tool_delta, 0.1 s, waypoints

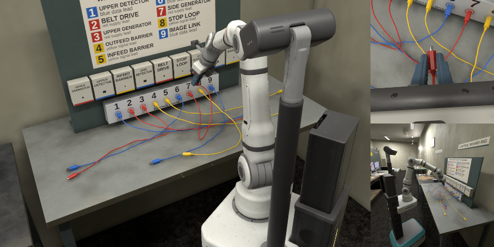R 3 723 1444, -38 87 31, 64 1 77, 13. Base. Camera 936, -3 54 84, 100 6 0

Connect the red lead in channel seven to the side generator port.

R510533498495501508487 B500500500
